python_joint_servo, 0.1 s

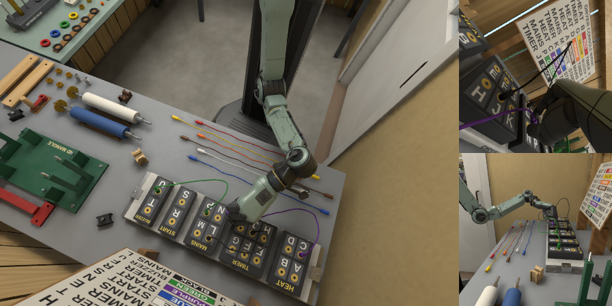R joints -38 20 93 -57 -79 29, 665 212 101, 32 -48 -82, 92 -4 38, 1, tips 19 42 148, 22 70 150, 8 53 77, -14 51 69. Torso joints 606. Base. Camera 789 249 852, -36 -19 -91, -50 86 2
arm.servo_j([-0.667, 0.345, 1.630, -0.991, -1.385, 0.514])
arm.gripper.move(0.001)
arm.move_thumb(0.019, 0.042, 0.148)
arm.move_index(0.022, 0.070, 0.150)
arm.move_middle(0.008, 0.053, 0.077)
arm.move_ring(-0.014, 0.051, 0.069)
torso.move(0.606)
base.move(0.000, 0.000, 0.000)

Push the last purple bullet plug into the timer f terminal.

arm.servo_j([-0.623, 0.370, 1.660, -0.841, -1.381, 0.524])
arm.gripper.move(0.000)
arm.move_thumb(0.020, 0.048, 0.147)
arm.move_index(0.023, 0.064, 0.148)
arm.move_middle(0.008, 0.053, 0.078)
